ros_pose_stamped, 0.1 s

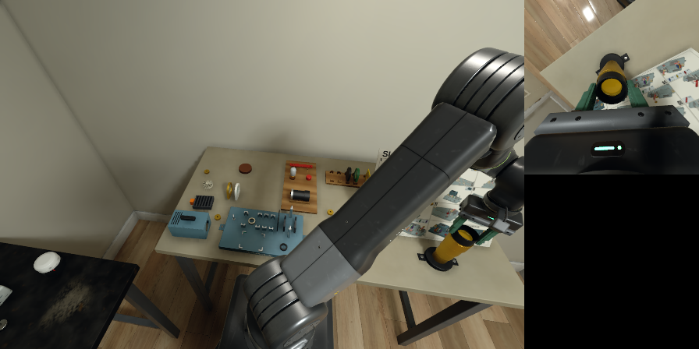R 361 -497 159, 0 -1 -100, 42 91 -1, 54. Base. Camera -90 13 751, 70 12 -70, 17 -99 0
pose: {position: {x: 0.3607, y: -0.4969, z: 0.1589}, orientation: {x: -0.216, y: -0.976, z: 0.003, w: 0.001}}
gripper: {position: 0.0540}
base: {forward: 0.0000, left: 0.0000, turn_left: 0.000}

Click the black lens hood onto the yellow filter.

pose: {position: {x: 0.3596, y: -0.4964, z: 0.1476}, orientation: {x: -0.217, y: -0.976, z: 0.003, w: 0.003}}
gripper: {position: 0.0440}
base: {forward: 0.0000, left: -0.0001, turn_left: 0.000}
